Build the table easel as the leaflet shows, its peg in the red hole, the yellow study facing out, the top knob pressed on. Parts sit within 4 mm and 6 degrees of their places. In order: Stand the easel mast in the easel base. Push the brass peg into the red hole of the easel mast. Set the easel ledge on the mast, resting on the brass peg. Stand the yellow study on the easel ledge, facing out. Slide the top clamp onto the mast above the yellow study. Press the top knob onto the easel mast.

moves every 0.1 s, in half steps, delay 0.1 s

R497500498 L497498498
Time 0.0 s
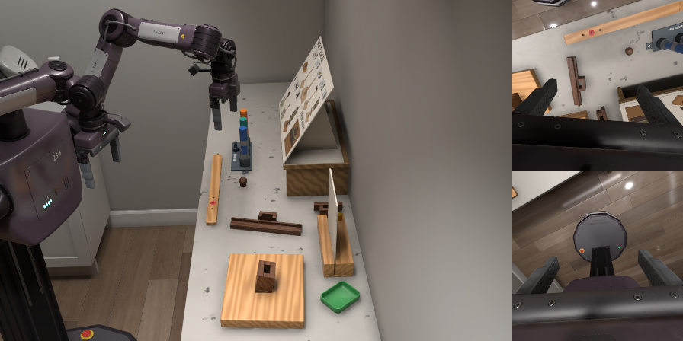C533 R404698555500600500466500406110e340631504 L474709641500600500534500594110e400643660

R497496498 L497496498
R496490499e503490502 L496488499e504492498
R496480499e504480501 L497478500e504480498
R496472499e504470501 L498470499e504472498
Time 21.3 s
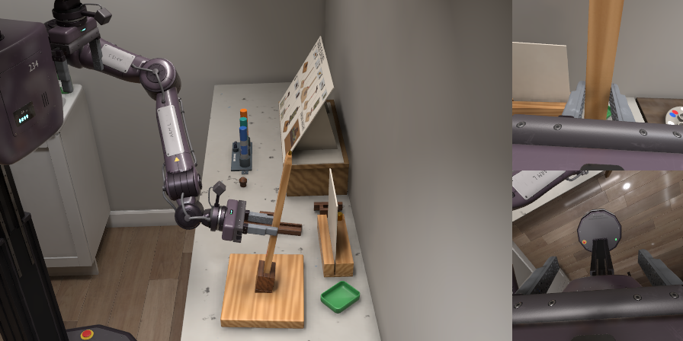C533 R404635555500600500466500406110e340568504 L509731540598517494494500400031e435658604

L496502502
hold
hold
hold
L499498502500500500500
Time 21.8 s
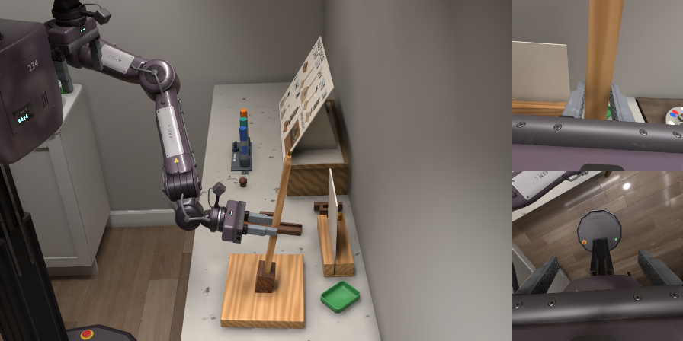C533 R403635555500600500466500406110e340568504 L509731540598517494494500400031e435658603

hold
hold
hold
hold
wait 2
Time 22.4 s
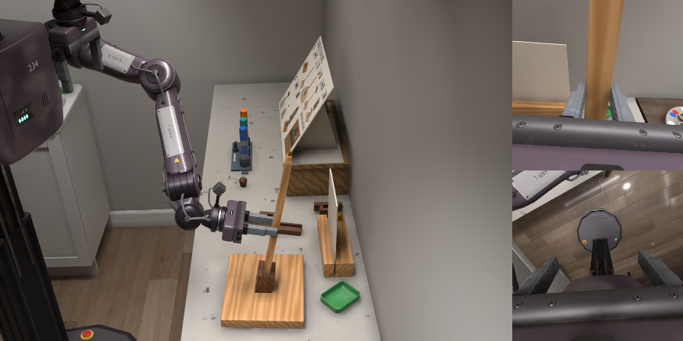C533 R403635555500600500466500406110e340568504 L509731540598517494494500400031e435658603

hold
L497498500500500500524
hold
hold
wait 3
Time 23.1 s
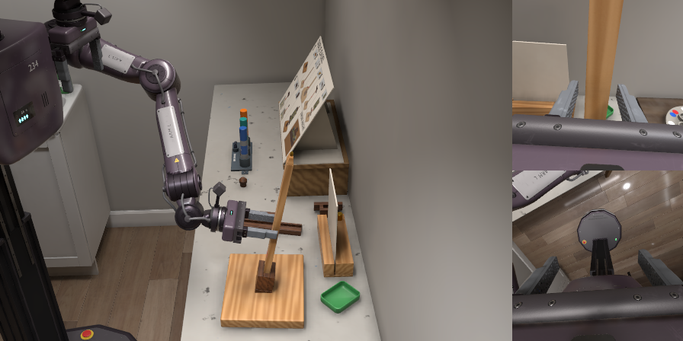C533 R403635555500600500466500406110e340568504 L509731540598517494494500400055e435658603

L496498502
L489498502
L480498503
L468494504
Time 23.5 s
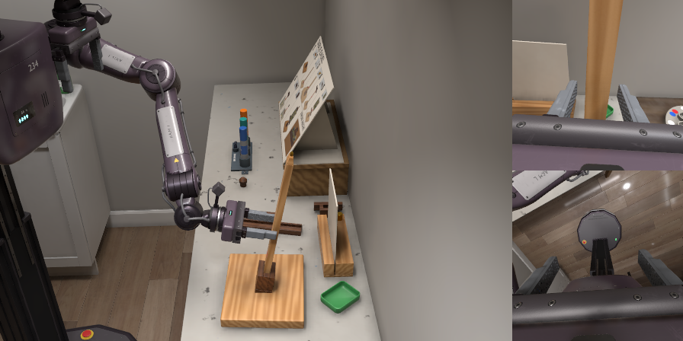C533 R404635555500600500466500406110e340568504 L508731540598517494494500400055e435658604

L454492508502500501500
L444490519501500506500
L438486531500500510500
L442482552501498516500
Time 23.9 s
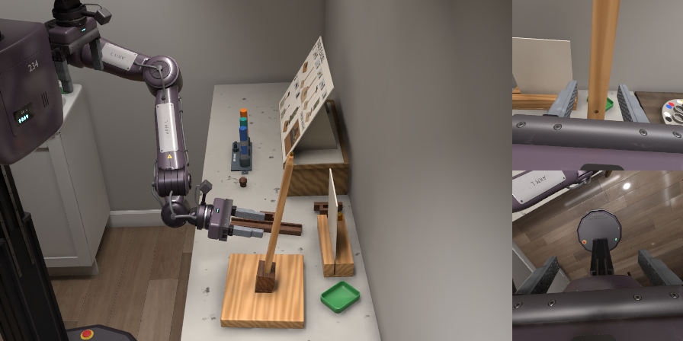C533 R403635555500600500466500406110e340568504 L499730542598519494494501400055e437657608

L450480568500496520500
L464480576499494522500
L475482571501492518500
L487486552501494513500
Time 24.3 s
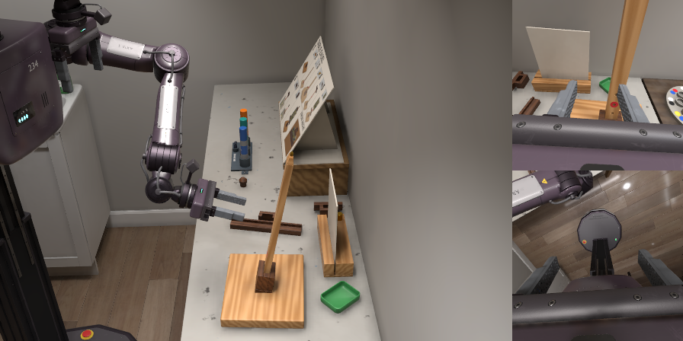C533 R403635555500600500466500406110e340568504 L487725557594534497497500400055e440658633

L492490531500496507500
L495494514
hold
hold
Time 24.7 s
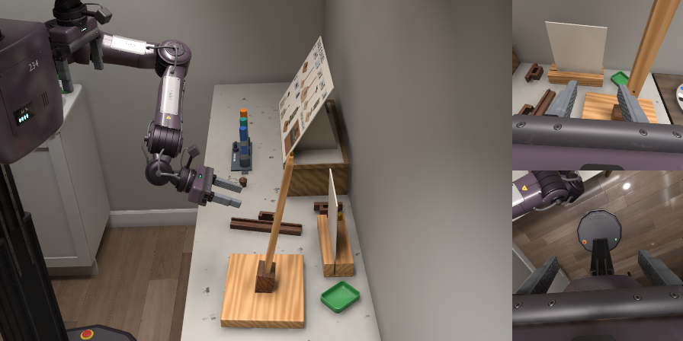C533 R404635555500600500466500406110e340568504 L486724563592539499499500400055e439659639

hold
hold
hold
hold
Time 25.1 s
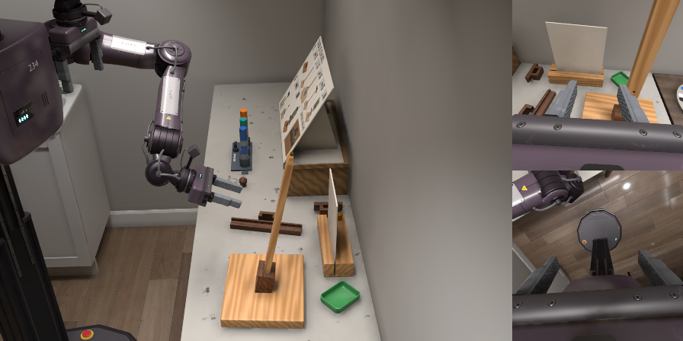C533 R404635555500600500466500406110e340568504 L486724563592539499499500400055e439660638

hold
L496498499
B502500502
B508499508
B515498516
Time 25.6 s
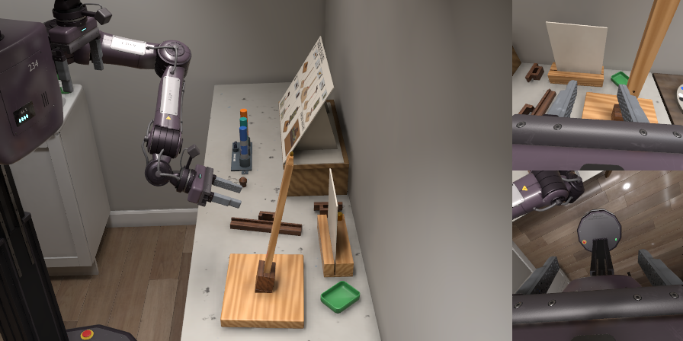C533 R404635555500600500467500406110e342568503 L486724563592539500500500400055e439660639

B523498524
B530498531
B536498537
B540497542
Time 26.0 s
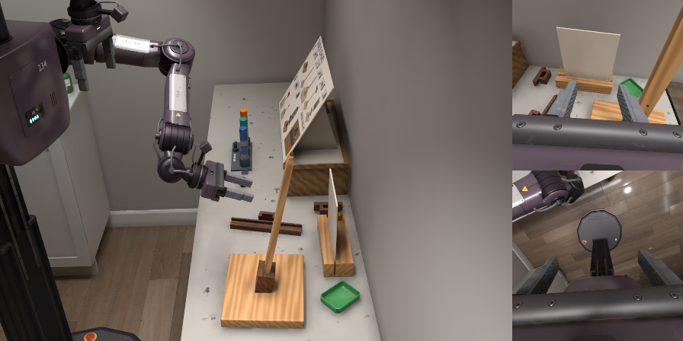C533 R416635556500600500474500403110e361568500 L497724571592539507508500400055e445660643

B543497546
B545497549
B546498550
L496498502 B547498549
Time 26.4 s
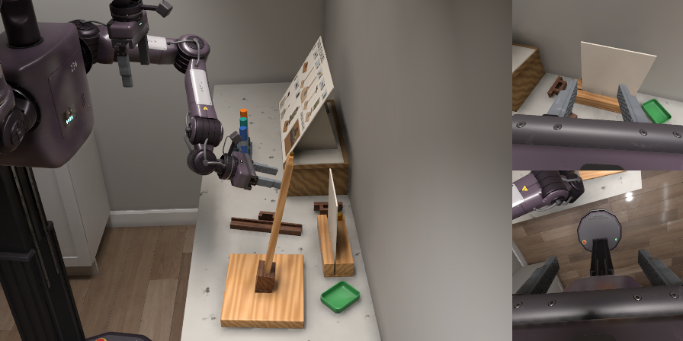C533 R435635561499600500487500401110e383568498 L513724586590539519520500402055e452660650

B545497547
B542497545
B539498542
B534498536
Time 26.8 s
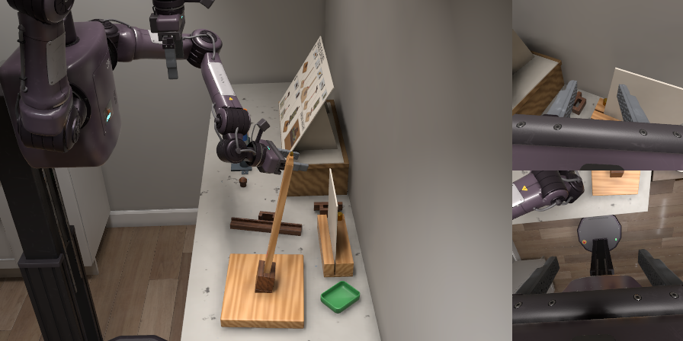C533 R456635569499600500502500400110e414568499 L530724606586539532535500406055e459660660

B528498529
B521498523
B514498515
B506499507
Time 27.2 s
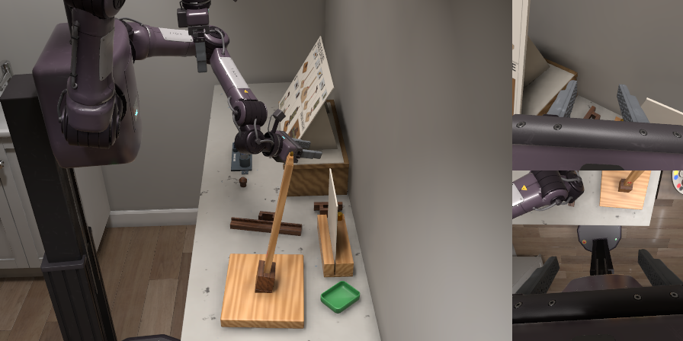C533 R468635576499600500511500401110e433568502 L539724620583539540544500410055e463660667

hold
hold
hold
hold
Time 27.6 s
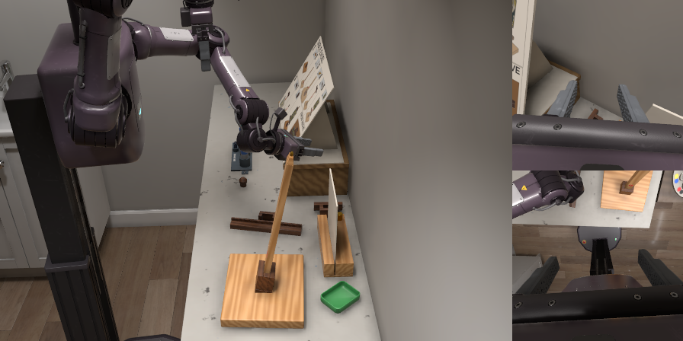C533 R469635577500600500512500401110e436568502 L539724621583539541545500411055e463660668

hold
R510510500502506501500
R516518499502512501460
R531534498502522504460
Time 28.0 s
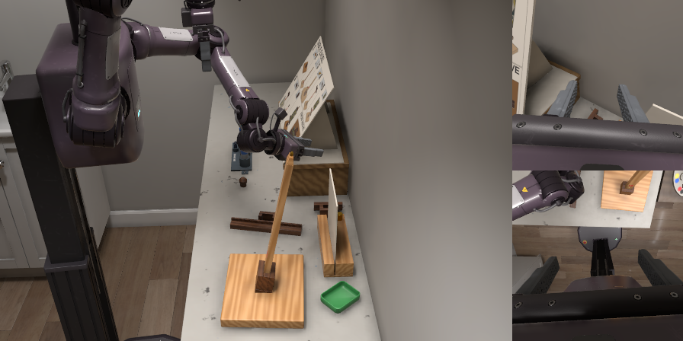C533 R471637577499600500509500400110e438569503 L539724621582539541545500411055e463660667

R547548497502532504460
R567564497502542504500
R580574496502550504500
R588578492502552504460
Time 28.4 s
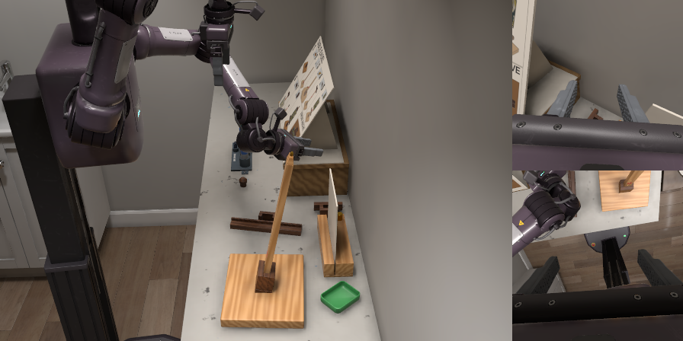C533 R481646577496600502487501401102e448572504 L539724621583539541545500411055e463660668

R588580488500552503460
R587578487499554502460
R588576485497554500462
R587578482497554498500
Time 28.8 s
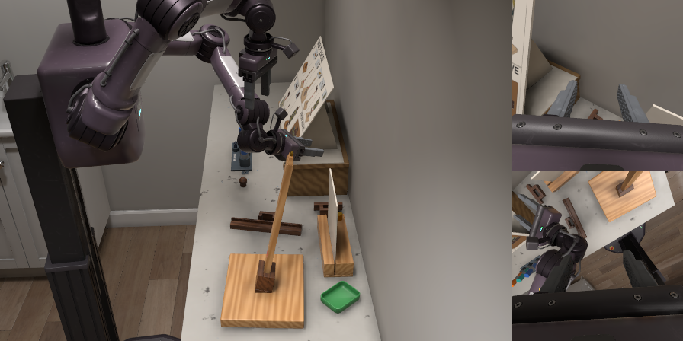C533 R504667575494600503444499417055e467583508 L539724621582539541545500411055e463660668

R587580482497554498500
R587580482497552498500
R587582479497552498500
R583584479498552496500
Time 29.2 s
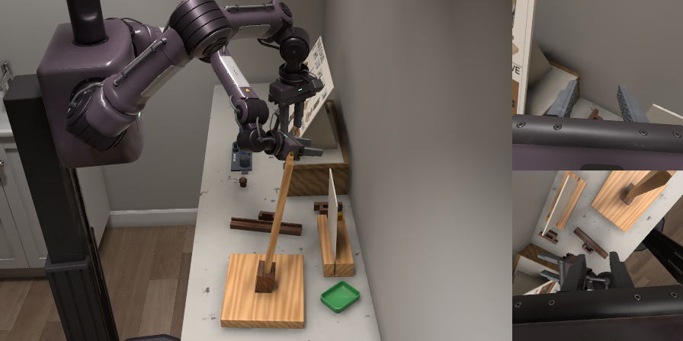C533 R524685571495600502415497447032e478596514 L539724621582539541545500411055e463660668

R577586480498550496500e549582524
R570592482498546496500e545590526
R563594482498542496500e540594527
R551582485498534496500e529584528
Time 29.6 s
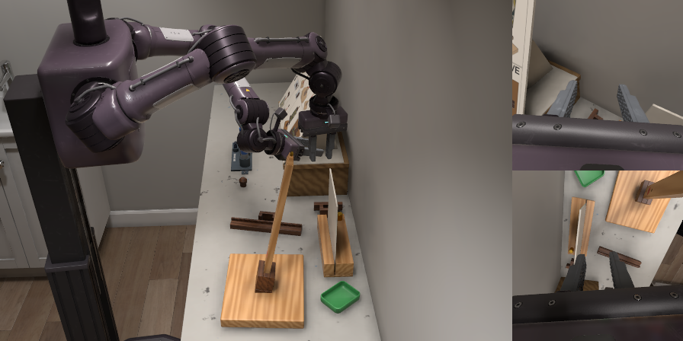C533 R541706567497600501402498481032e488614519 L539724621582539541545500411055e463660668

R535568489498526496500e519568529
R522548494498518496500
R510528497500510497500
R502512497
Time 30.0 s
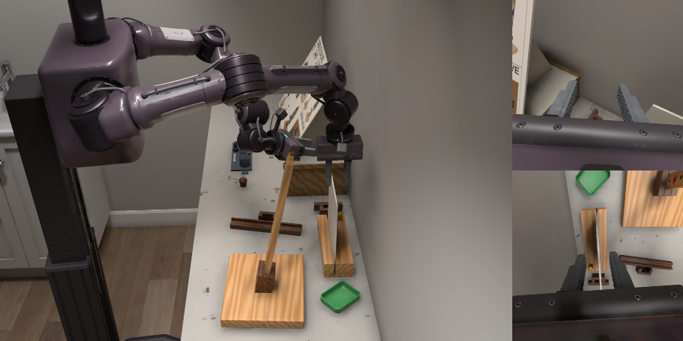C533 R549720566499600500400499499032e491624522 L539724621582539541545500411055e463660668

hold
L497498498
hold
hold
hold
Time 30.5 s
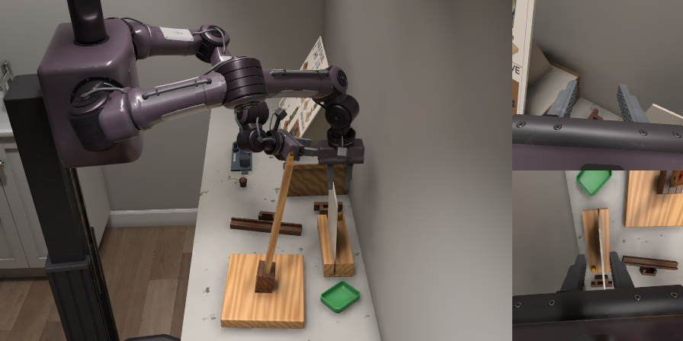C533 R549721565500600500400500500032e491625523 L539724621582539541545500411055e463660668

R494498498
R492496497
hold
R495498496
hold
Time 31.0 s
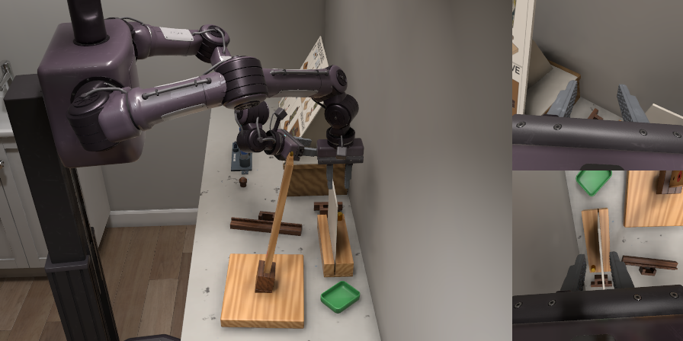C533 R549720565500600500400500500032e491624522 L539724621582539541545500411055e463660668

hold
R494506498
R494516498
R495528496501502498500
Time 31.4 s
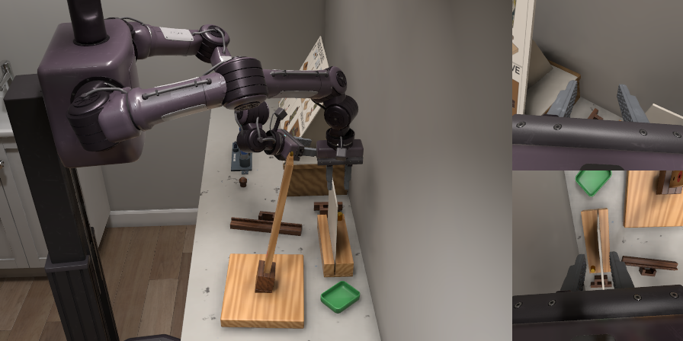C533 R548721565500600500400500500032e491625522 L539724621582539541545500411055e463660668

R497536498
R497542498
R497542498498500499500
R497536498e505538511
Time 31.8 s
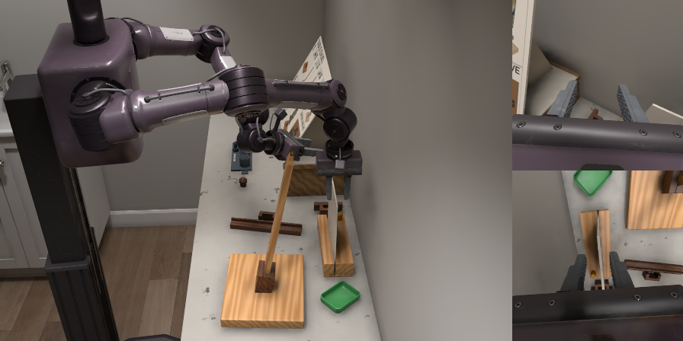C533 R548730565500600500400500501032e492629522 L539724621582539541545500411055e463660668

R496526499e503536510
R497516498e504526508
R495508496e502518507
hold
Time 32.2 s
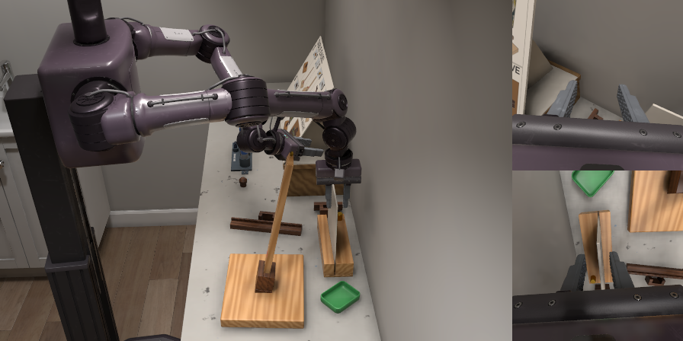C533 R548735565501600500400501501032e492635523 L539724621582539541545500411055e463660668

hold
hold
R498498499500500500468
hold
hold
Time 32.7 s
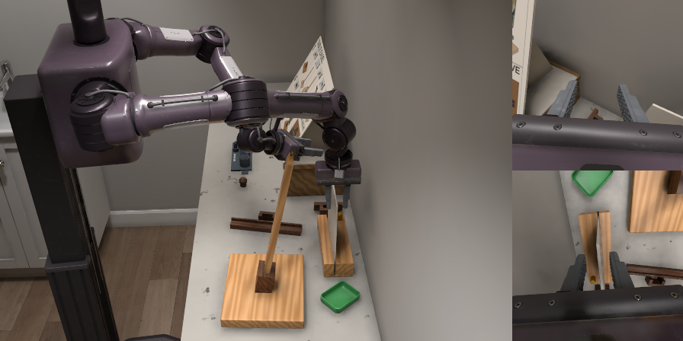C533 R548736565501600500400501501032e492636523 L539724621582539541545500411055e463660668

hold
hold
hold
hold
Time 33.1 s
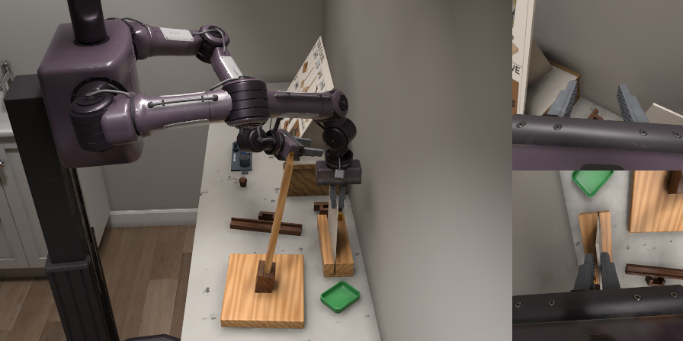C533 R548736565501600500400501501004e492636523 L539724621582539541545500411055e463660668

hold
hold
hold
R496496499
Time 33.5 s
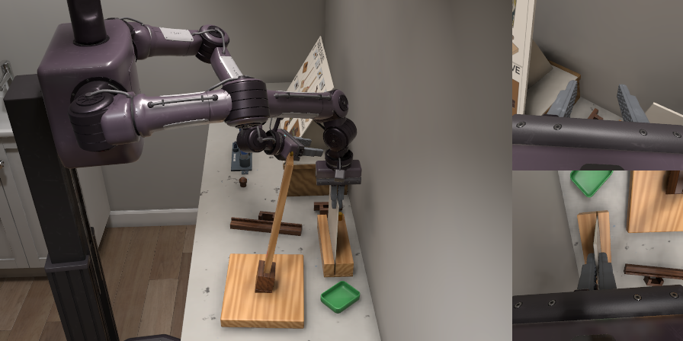C533 R548736565499600500400499500003e492636523 L539724621582539541545500411055e463660668

R493492500501500498500
R494480498
R497468498
R500456497
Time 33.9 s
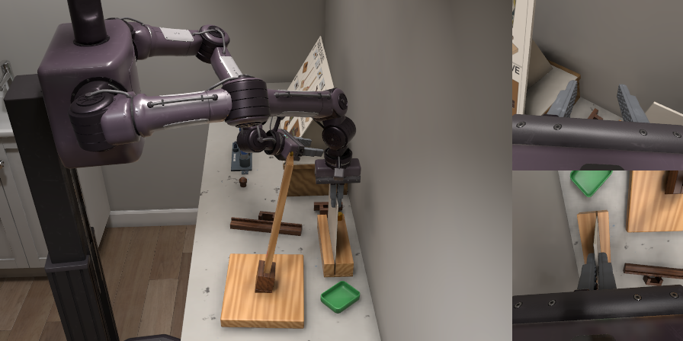C533 R548734565500600500400500500003e492635522 L539724621582539541545500411055e463660668

R498448499
R498444499500502497500 L498502499494498501500
R498442493501502498500 L502506497487494501489
R491446478506506499500 L507510498477490498500
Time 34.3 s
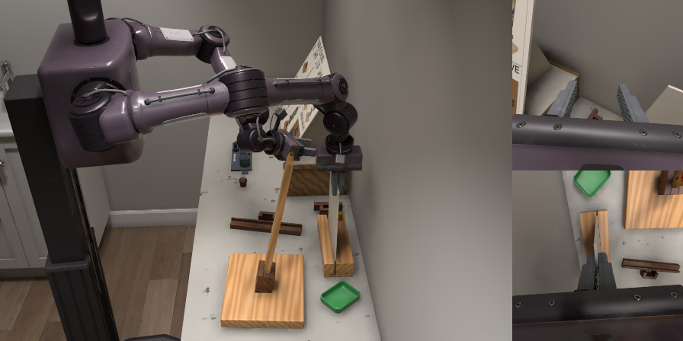C533 R548724565500600499400500501003e492628521 L539724621582540541545498411055e463660668

R487452461509512502500 L511516495467486498500
R483462438513518502500 L514522491456482500500
R479470417516524505500 L515526489447478501500
R475484399520530510500 L515528489446476500500
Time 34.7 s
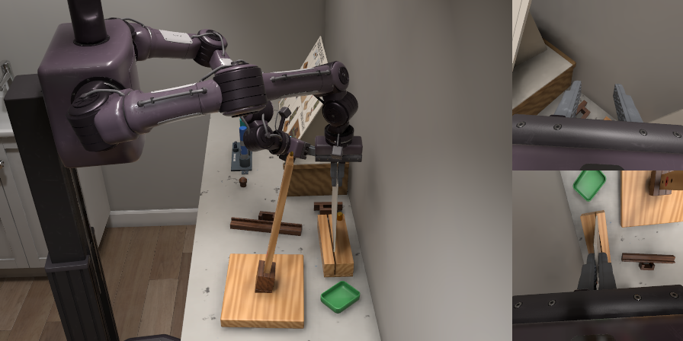C533 R546713557500600506400500509003e490622506 L542728621578549538554476419044e460664669

R470496392521534513500 L514528488446474500500
R463504391518538516500 L514526488444472501500
R456508394515544516500 L514526488446472503500
R452510400511548515500 L514526488448472504500
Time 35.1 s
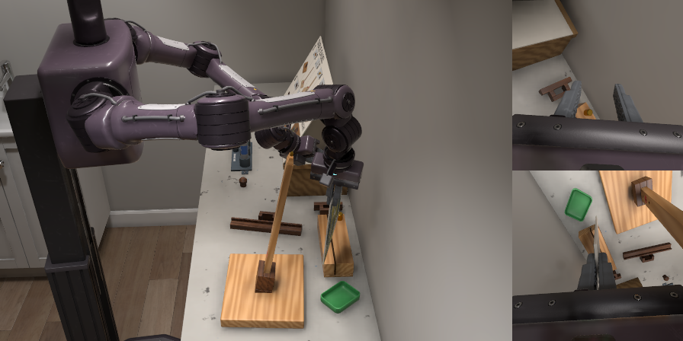C533 R539712531494597523408486538003e479626474 L547735618570566528570445454044e454676668

R445512405508552516500 L512524487448470504500
R444512414507554518500 L511522485448468504500
R447510424507556518500 L509520484449468505500e493530475
R451508435505558516500 L510520483449468505500
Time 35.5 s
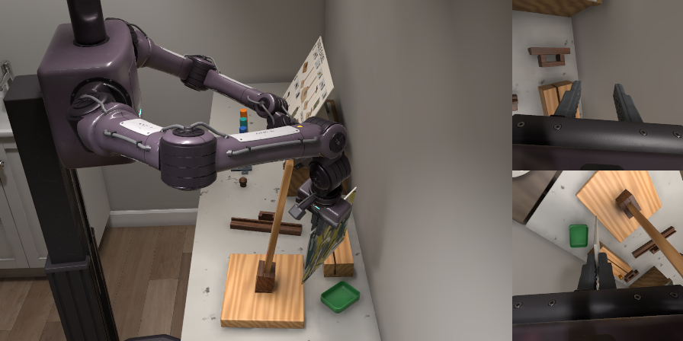C533 R530715512493595530429474566003e468630460 L550740615563576516577437491044e451683665

R456508445504558518500 L512520484448466507500
R465504457505556521500 L510520483450464508500
R473502465507556520500 L510520483451464509500
R481502471507556520500 L510522483453466510500
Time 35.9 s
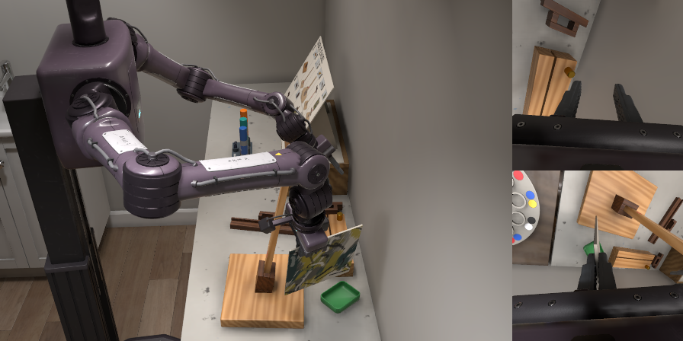C533 R520717499495593537469463588003e455635450 L553745610557582501577447535044e449690659

R488500476507556520500 L509524482452466512500
R496496485507556520500e486500495 L508528479452464512500
R504494491506556522500 L507532480455466511500
R514488498508554523500 L506534485461470509500
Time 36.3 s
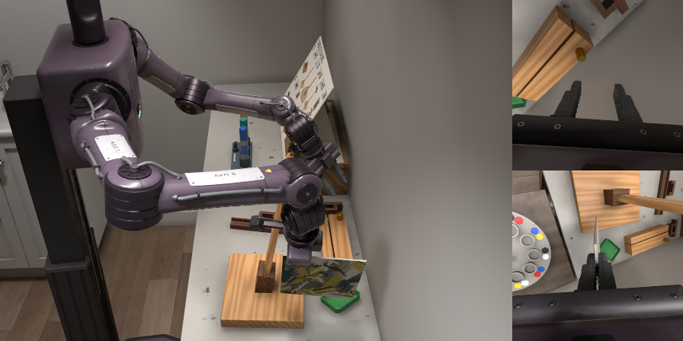C533 R518717493497590544516457589003e448637446 L555751606551584484565473571044e448695651

R520488503508554523500 L507532488467476508500
R528486506508556523500 L503526490478484506500
R533480509509554524500 L499516494488490503500
R536478509509552524500 L498506499493494500500
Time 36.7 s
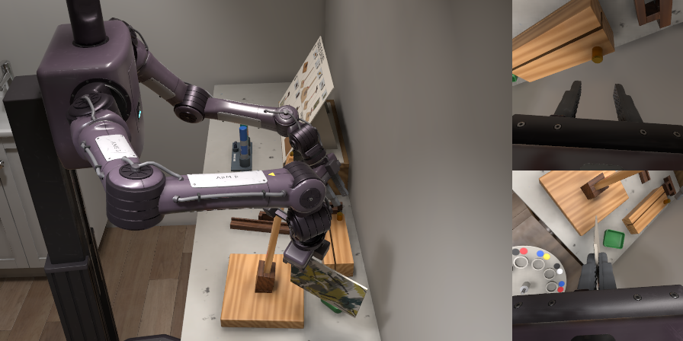C533 R523715493501587549558460571003e450637447 L557759602550582473552497585044e448698645

R538476508509552524500
R536478509506546522500
R531482505504536518500
R524484505503524512500
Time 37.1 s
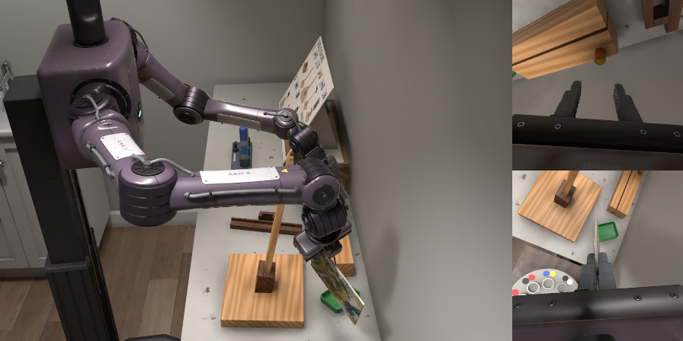C533 R533710495504584554589472537003e456637450 L557760602551582472549500587044e447698645

R512490504502514507500
R503494502500508503500
hold
hold
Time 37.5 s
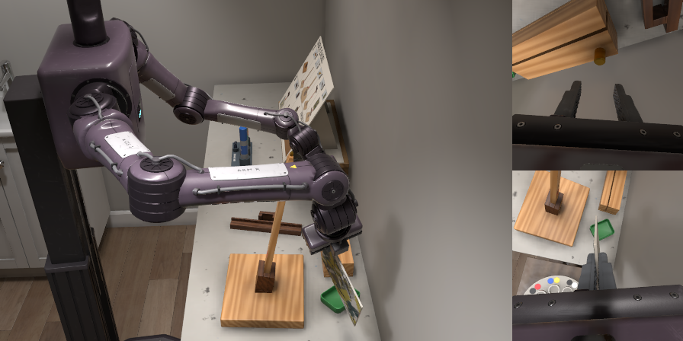C533 R536709495505584554593476527003e457637451 L558760602550582472549500587044e447698645

hold
hold
hold
R496498505
R498498506 L498498503
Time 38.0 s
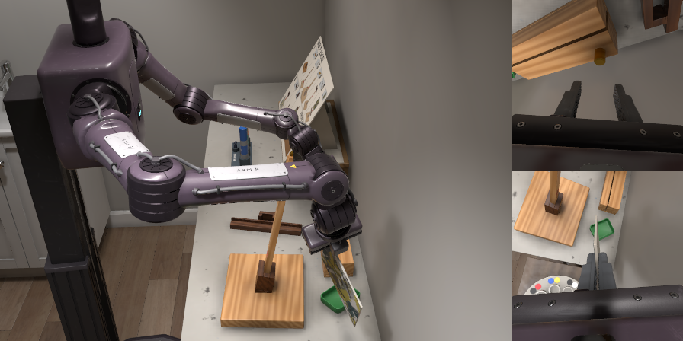C533 R536709495505584554593476527003e457637451 L557760602550582472550499587044e447698645

R496496505
hold
hold
hold
L496504502
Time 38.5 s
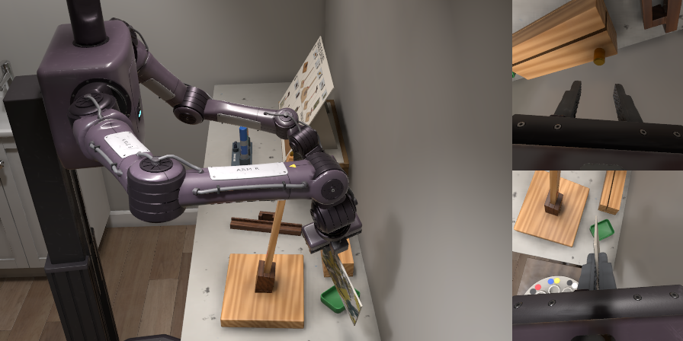C533 R536709495505584554593476527003e457637451 L557760602550582472550499587044e447698645

L496512502
L496522502
L498530503499500502500
L496536502
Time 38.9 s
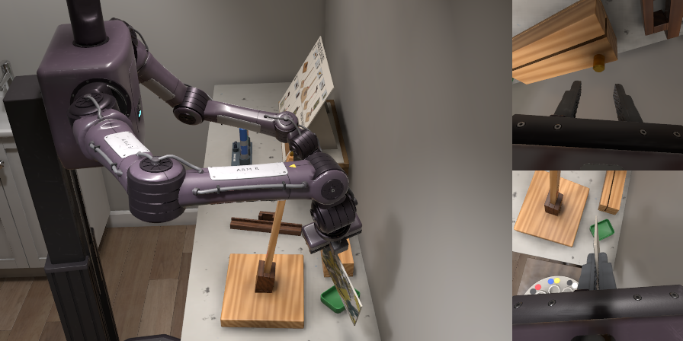C533 R536709495505584554593476527003e457637451 L557764602550582472550500587044e447698644

L496536502
L496530502
L496520502
L496512502
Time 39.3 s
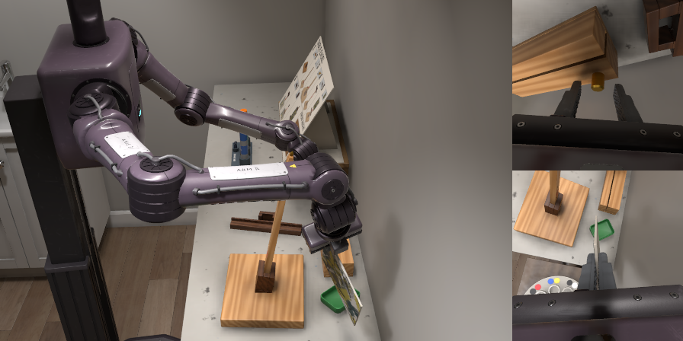C533 R536709495505584554593476527003e457637451 L557772602550582471550500587044e449698642

L496506502
hold
hold
L497498500500500500460
L497498500500500500460
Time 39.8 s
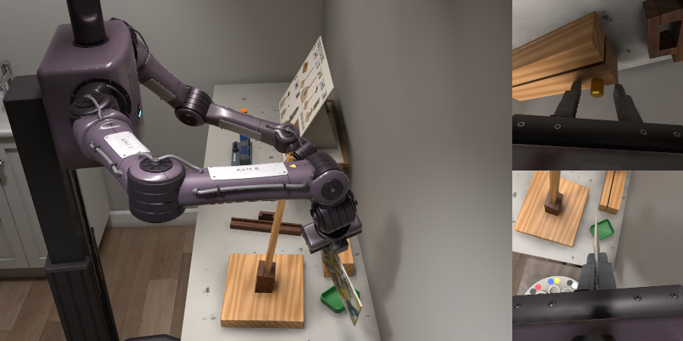C533 R536709495505584554593476527003e457637451 L557773602550582471550500587044e449698641

L496498502500500500460
hold
L496498502500500500471
hold
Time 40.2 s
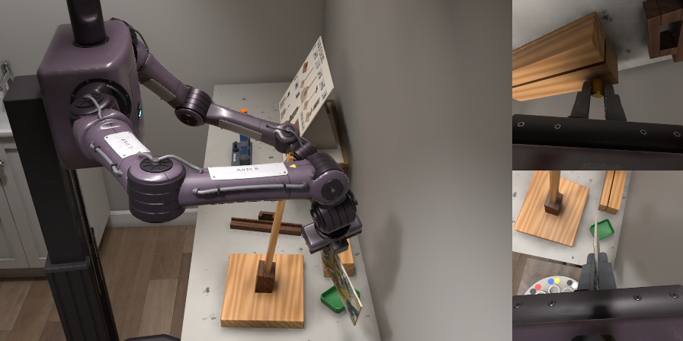C533 R536709495505584554593476527003e457637451 L557773602550582471550500587017e449698641

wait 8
L496492502
L496484502
L496476502
L496468502
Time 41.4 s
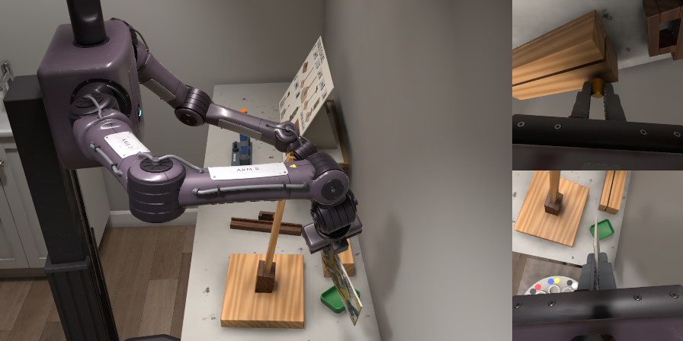C533 R536709495505584554593476527003e457637451 L557771602550582471550500587017e449698642

L496456502
L496448502500502497500
L492446497501504496500
L486448492503506492500
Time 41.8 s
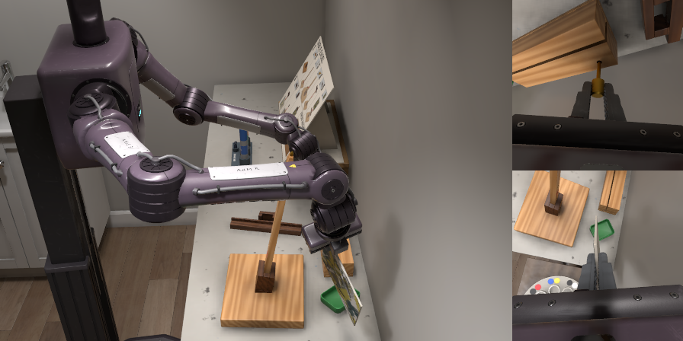C533 R536709495505584554593476527003e457637451 L557763602550582471550500586017e447698645

L474454481506510485500
L461460469508516476500
L445472457512524467500
L431480445515530459500
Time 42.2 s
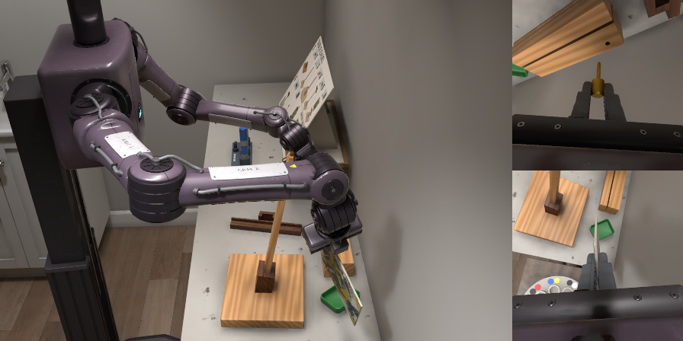C533 R536709495505584554593476527003e457637451 L552753598557577471556490582017e440701650

L417490437518534456500
L408496433519534454500
L406498431519534454500
L404498432520534455500
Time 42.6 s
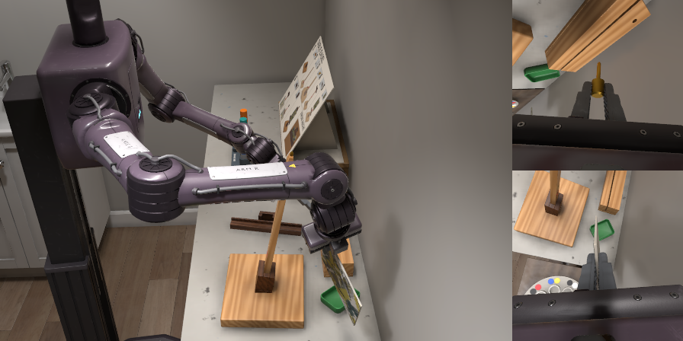C533 R536709495505584554593476527003e457637451 L535751584571560464566459563017e425704660

L401498432523532455500e471500509
L399498431523530455500
L402496431523528455500
L403494429523528455500
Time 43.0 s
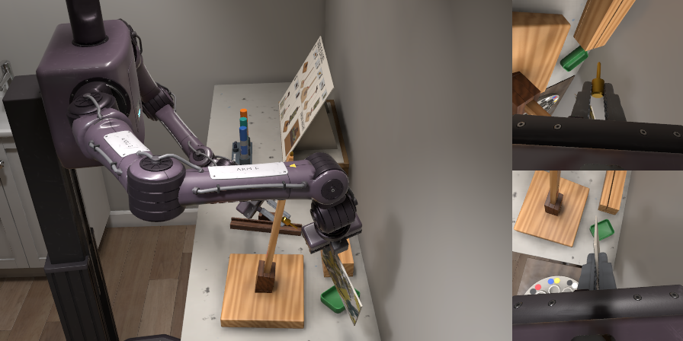C533 R536709495505584554593476527003e458637451 L513750568578542454560429537017e417704663

L411496425524526453500
L421498425523524455500
L439498431521522461500
L457500441516518467500
